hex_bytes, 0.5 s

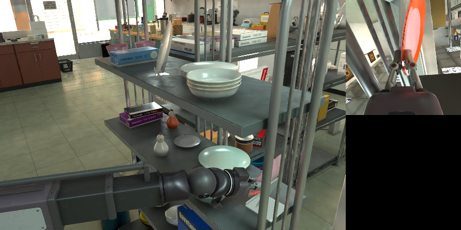R 221 482 628, 86 33 38, -32 -22 92, 3. Camera 599, -2 39 92, 100 4 0

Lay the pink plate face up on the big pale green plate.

7C680F7FB7E07A1816FF0
